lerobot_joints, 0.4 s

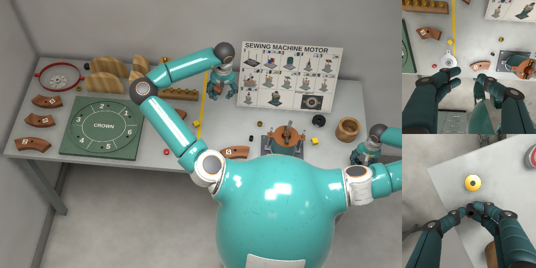R joints 74 96 -90 125 79 -56 -26, 333 -373 22, 0 1 -100, 25 97 1, 9, tips 0 -13 146, 12 15 146, -12 12 147. L joints 115 78 -78 113 -67 94 -28, 412 219 306, 0 1 -100, 1 -100 -1, 30, tips 0 24 145, 12 -23 147, -12 -23 147. Torso joints 459. Base. Camera -605 172 1668, 52 7 -85, 11 -99 -1
{"right_j1.pos": 74.1, "right_j2.pos": 95.5, "right_j3.pos": -90.5, "right_j4.pos": 124.7, "right_j5.pos": 79.1, "right_j6.pos": -56.2, "right_j7.pos": -26.5, "right_grip.pos": 7, "right_thumb_x.pos": 0.0, "right_thumb_y.pos": -13.0, "right_thumb_z.pos": 145.7, "right_index_x.pos": 11.5, "right_index_y.pos": 15.2, "right_index_z.pos": 146.3, "right_middle_x.pos": -11.5, "right_middle_y.pos": 11.7, "right_middle_z.pos": 147.0, "left_j1.pos": 115.2, "left_j2.pos": 77.8, "left_j3.pos": -77.5, "left_j4.pos": 113.4, "left_j5.pos": -67.0, "left_j6.pos": 94.1, "left_j7.pos": -27.8, "left_grip.pos": 23, "left_thumb_x.pos": 0.0, "left_thumb_y.pos": 24.0, "left_thumb_z.pos": 145.2, "left_index_x.pos": 11.5, "left_index_y.pos": -22.7, "left_index_z.pos": 146.9, "left_middle_x.pos": -11.5, "left_middle_y.pos": -22.6, "left_middle_z.pos": 146.8, "t1.pos": 458.8, "forward.pos": 0.0, "left.pos": 0.0, "turn_left.pos": 0.0}

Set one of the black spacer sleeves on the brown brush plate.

{"right_j1.pos": 74.4, "right_j2.pos": 95.9, "right_j3.pos": -90.2, "right_j4.pos": 125.0, "right_j5.pos": 79.6, "right_j6.pos": -56.6, "right_j7.pos": -26.7, "right_grip.pos": 0, "right_thumb_x.pos": 0.0, "right_thumb_y.pos": -6.7, "right_thumb_z.pos": 143.2, "right_index_x.pos": 11.5, "right_index_y.pos": 12.1, "right_index_z.pos": 145.2, "right_middle_x.pos": -11.5, "right_middle_y.pos": 9.7, "right_middle_z.pos": 145.6, "left_j1.pos": 115.2, "left_j2.pos": 77.8, "left_j3.pos": -77.5, "left_j4.pos": 113.4, "left_j5.pos": -67.0, "left_j6.pos": 94.1, "left_j7.pos": -27.8, "left_grip.pos": 24, "left_thumb_x.pos": 0.0, "left_thumb_y.pos": 23.6, "left_thumb_z.pos": 145.2, "left_index_x.pos": 11.5, "left_index_y.pos": -23.5, "left_index_z.pos": 146.9, "left_middle_x.pos": -11.5, "left_middle_y.pos": -22.7, "left_middle_z.pos": 146.8, "t1.pos": 458.8, "forward.pos": 0.1, "left.pos": -0.1, "turn_left.pos": 0.0}
